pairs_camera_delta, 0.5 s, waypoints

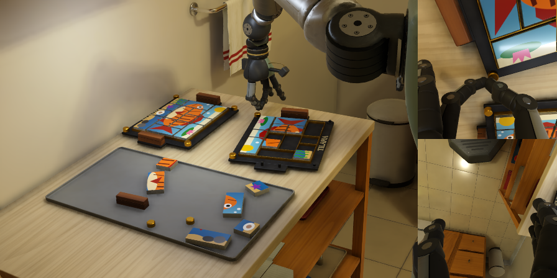R 524 -133 1482, 6 89 44, -97 -6 25, 126, tips 0 -75 145, 23 74 147, 0 74 147, -23 74 147. L 145 -98 1820, 6 90 44, -65 37 -66, 0, tips 0 4 142, 23 -86 142, 0 -6 146, -23 -89 140. Base. Camera 1632, -6 -89 -45

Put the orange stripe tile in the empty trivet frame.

R: position x=+0 y=+0 z=+0 rotation rx=+0.1 ry=+0.0 rz=+0.0 | L: position x=-6 y=-4 z=-10 rotation rx=+0.1 ry=+1.8 rz=+0.8 thumb thumb_x=+0 thumb_y=-12 thumb_z=-9 index index_x=+0 index_y=-6 index_z=-4 middle middle_x=+0 middle_y=+27 middle_z=-20 ring ring_x=+0 ring_y=-1 ring_z=+0 | base forward=+0 left=+0 turn_left=+0.0
